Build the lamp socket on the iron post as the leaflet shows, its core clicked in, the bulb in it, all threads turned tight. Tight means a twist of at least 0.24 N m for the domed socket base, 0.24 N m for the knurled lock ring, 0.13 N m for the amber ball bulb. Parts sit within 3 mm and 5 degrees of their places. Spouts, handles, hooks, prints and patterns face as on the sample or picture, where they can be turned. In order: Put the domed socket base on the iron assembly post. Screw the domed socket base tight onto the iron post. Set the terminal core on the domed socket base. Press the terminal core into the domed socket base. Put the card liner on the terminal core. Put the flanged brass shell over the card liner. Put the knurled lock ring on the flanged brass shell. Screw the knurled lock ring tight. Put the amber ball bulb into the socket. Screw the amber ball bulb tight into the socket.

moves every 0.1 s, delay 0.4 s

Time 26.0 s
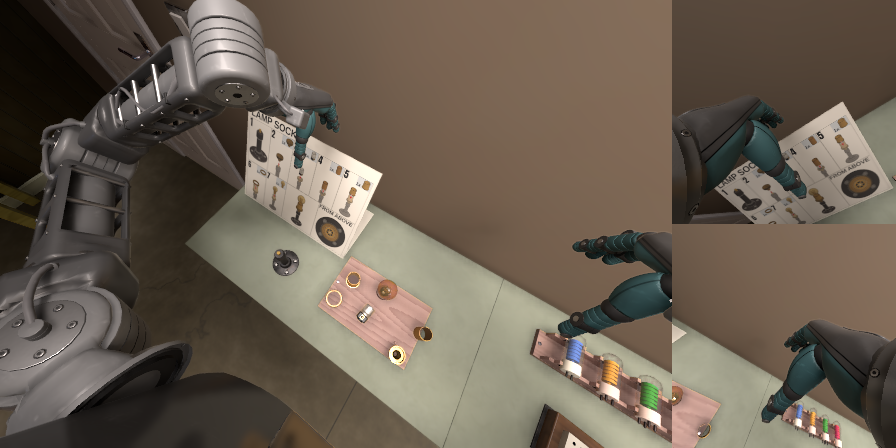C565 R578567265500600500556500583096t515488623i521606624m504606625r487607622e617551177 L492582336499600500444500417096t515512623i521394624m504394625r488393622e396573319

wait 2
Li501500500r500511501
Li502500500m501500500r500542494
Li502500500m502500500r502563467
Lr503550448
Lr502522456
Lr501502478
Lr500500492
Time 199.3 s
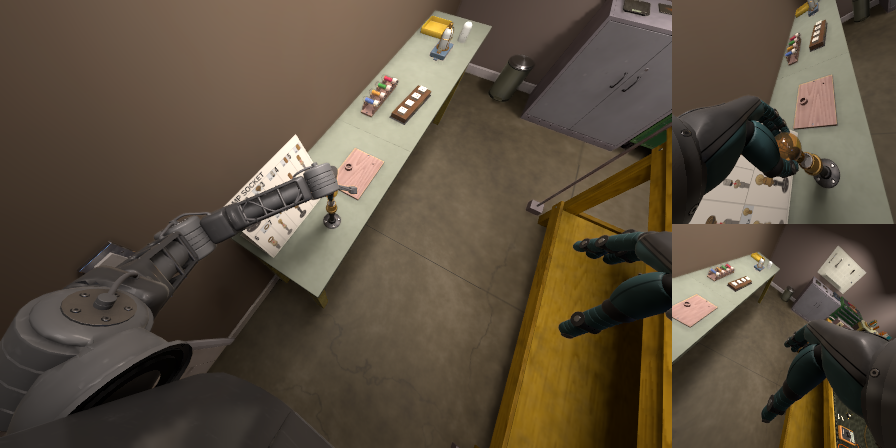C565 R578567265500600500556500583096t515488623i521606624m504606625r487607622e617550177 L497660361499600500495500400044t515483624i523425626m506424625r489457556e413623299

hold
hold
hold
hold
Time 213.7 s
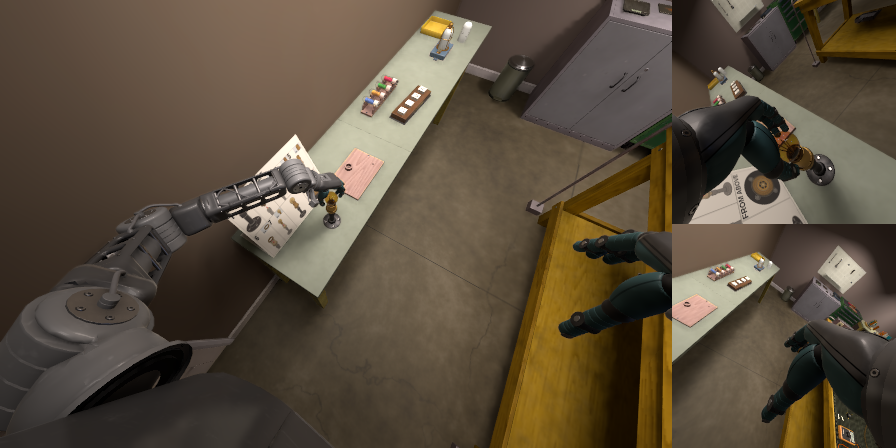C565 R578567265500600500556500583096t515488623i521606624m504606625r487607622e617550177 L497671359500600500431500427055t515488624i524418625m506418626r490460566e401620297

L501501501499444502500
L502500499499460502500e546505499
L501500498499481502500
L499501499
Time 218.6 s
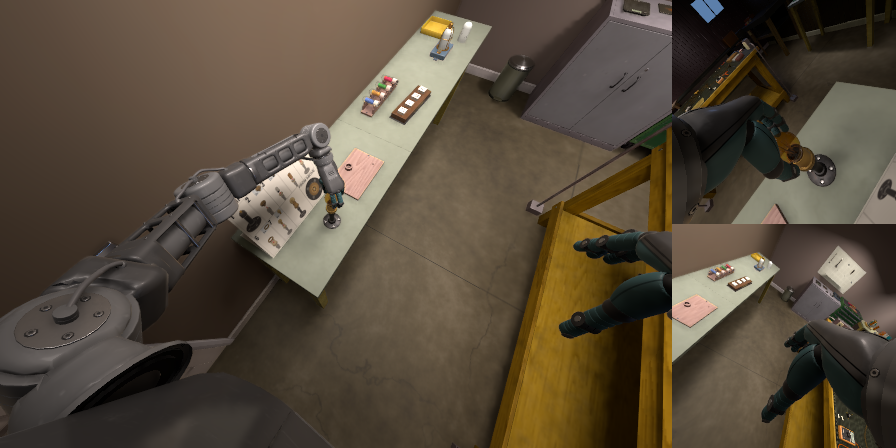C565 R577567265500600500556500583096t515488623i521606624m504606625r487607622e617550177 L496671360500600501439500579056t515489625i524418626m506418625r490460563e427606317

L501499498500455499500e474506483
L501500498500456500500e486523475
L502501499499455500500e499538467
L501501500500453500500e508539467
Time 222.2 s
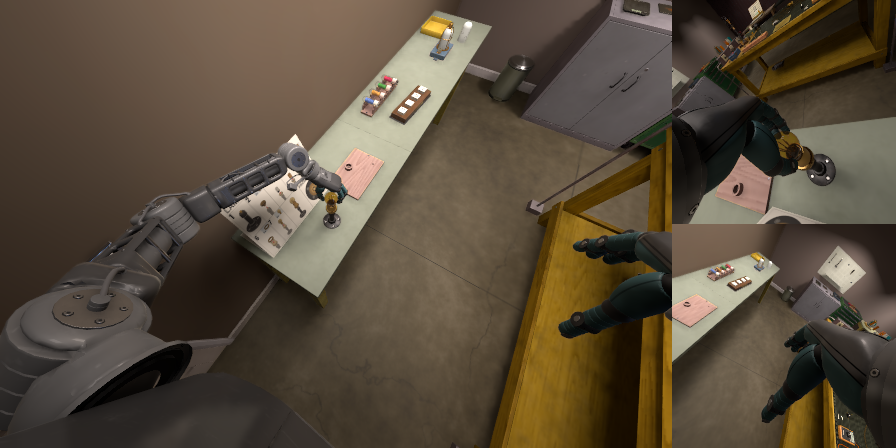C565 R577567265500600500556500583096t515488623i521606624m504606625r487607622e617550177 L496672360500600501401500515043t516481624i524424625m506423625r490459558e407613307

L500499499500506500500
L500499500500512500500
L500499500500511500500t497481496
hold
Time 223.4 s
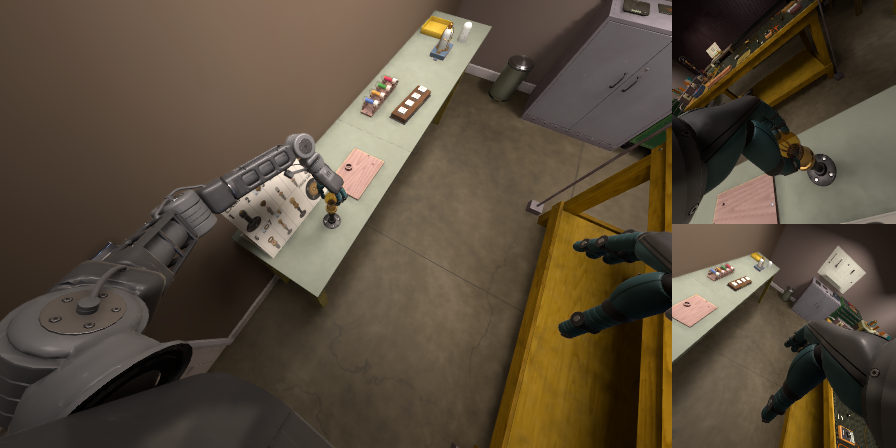C565 R578567265500600500556500583096t515488623i521606624m504606625r487607622e617550177 L496672360500600501411500545043t520481624i523424625m505424625r490457556e415613310

Lt494486497i500509499m501507498
L499499499499500500500t497495500i500503500m500502500
L499499499499498500500t500501500i500499500m500499500
L499499499500496500500t500503500i500497500m500497500
L499500500500496500500t500505500i500495500m500495500
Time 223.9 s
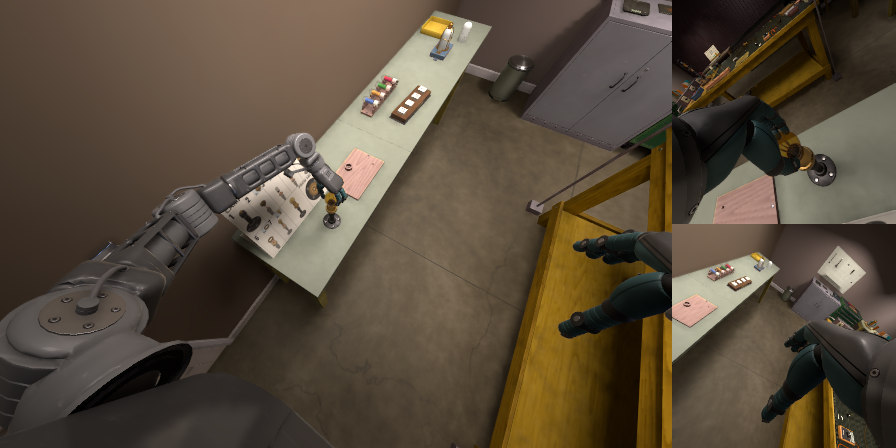C565 R578567265500600500556500583096t515488623i521606624m504606625r487607622e617550177 L496672360501600501411500546042t519481624i523424625m505424625r490457556e416612310

L500500500500496500500t498517499i500484499m501483499r500502504
L500499500500495500500t497515500i500487500m501486500r500503506
L500492500500491500500t497510500m501492500r500502508
L499484501500488500500m501499500
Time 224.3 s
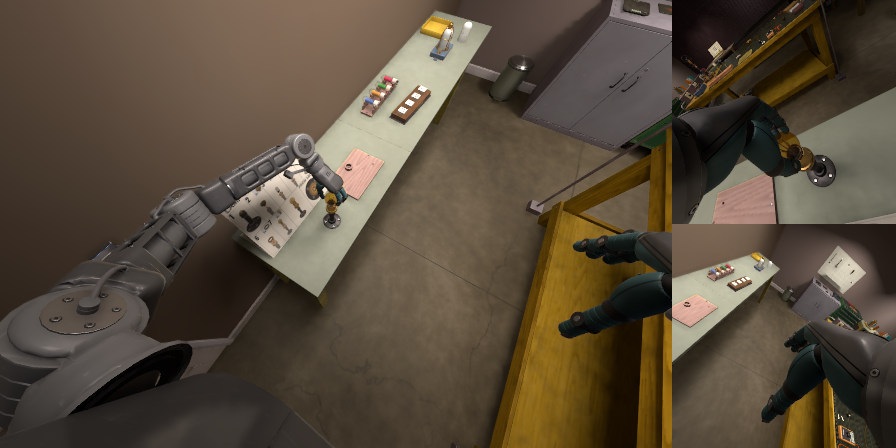C565 R577567265500600500556500583096t515488623i521606624m504606625r487607622e617550177 L496672360500600500409500542049t519485625i523420626m505420626r490457556e414613310

L500476500500484500500t499500500r500500504
L501472499500480500500
L507469495500475500500t499500500
L514469490500470500500t499500500
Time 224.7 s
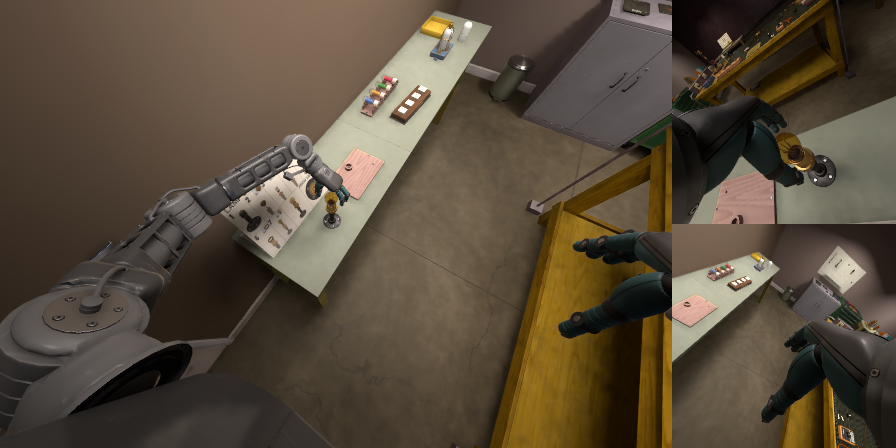C565 R578567265500600500556500583096t515488623i521606624m504606625r487607622e617550177 L496669360501600500406500533077t516499625i524407626m506407626r490460563e412613309

L521472484500467500500
L525477479500467500500
L527480478499468500500
L527481479499470500500
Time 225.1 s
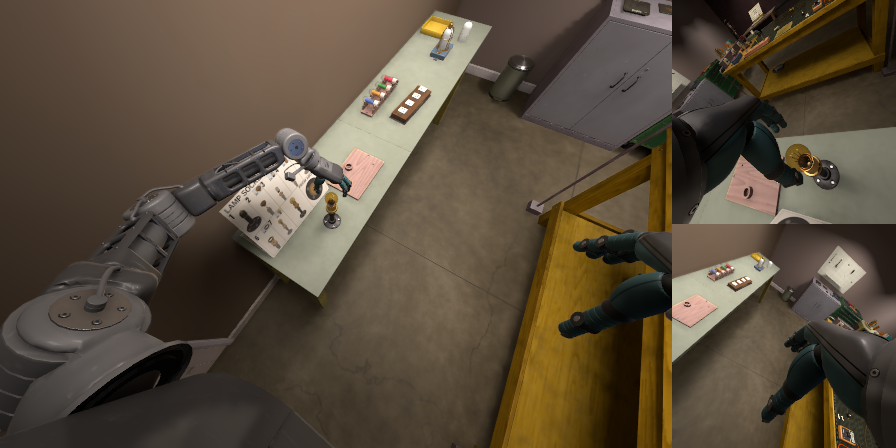C565 R577567265500600500556500583096t515488623i521606624m504606625r487607622e617550177 L498657358500600501400500502077t515499624i523407626m506407626r490460566e404610308

L522484484500476499500
L515489489500483499500
L506495494500491500500
hold
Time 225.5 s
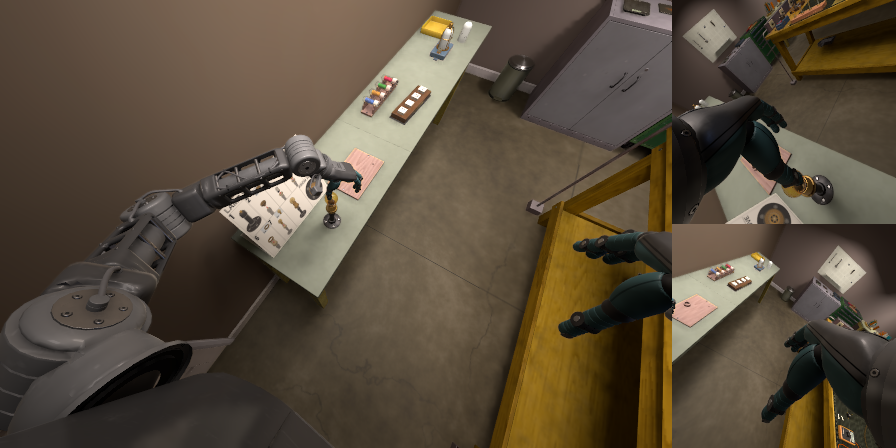C565 R577567265500600500556500583096t515488623i521606624m504606625r487607622e617550177 L510647349499600501412500452077t515499624i523407626m506407626r490460566e405611307

hold
L500500500500500500500
hold
hold
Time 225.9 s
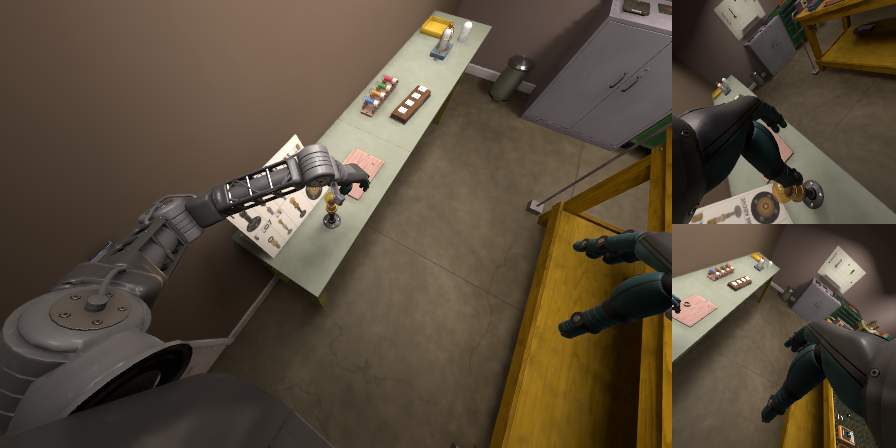C565 R578567265500600500556500583096t515488623i521606624m504606625r487607622e617550177 L514644346500600501421501439077t515499624i523407626m506407626r490460566e409614307

hold
hold
hold
hold
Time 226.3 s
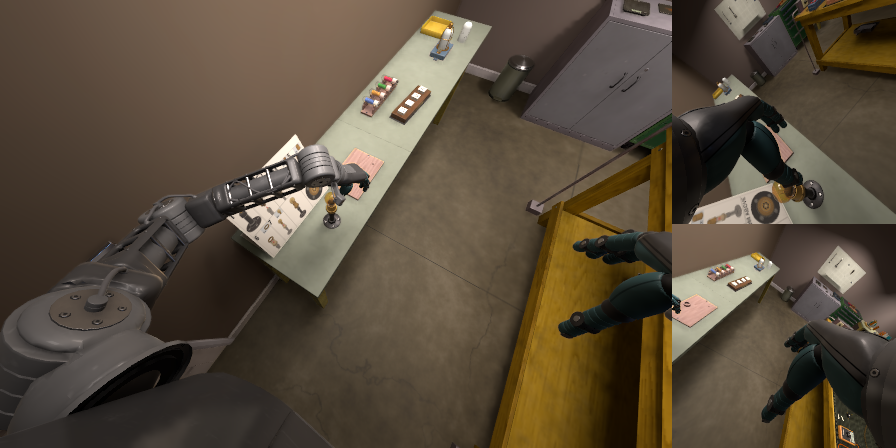C565 R577567265500600500556500583096t515488623i521606624m504606625r487607622e617550177 L514644346500600501421501439077t515499624i523407626m506407626r490460566e409614307

hold
hold
hold
hold
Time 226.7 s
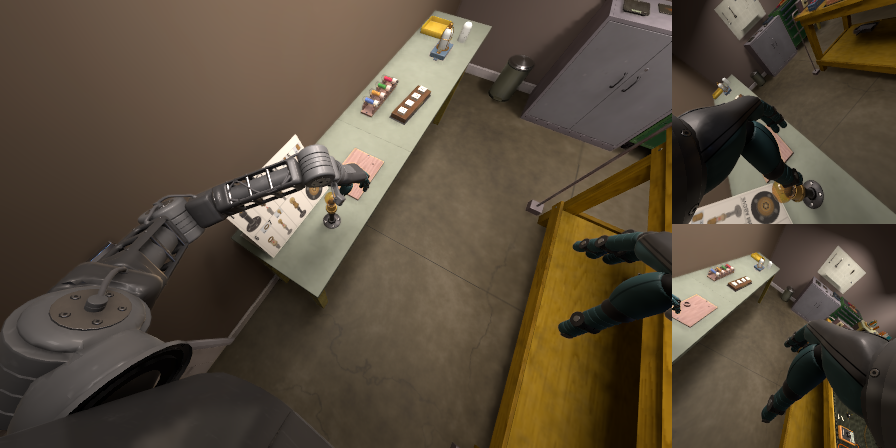C565 R578567265500600500556500583096t515488623i521606624m504606625r487607622e617550177 L514644346500600501421501439077t515499624i523407626m506407626r490460566e409614307

done
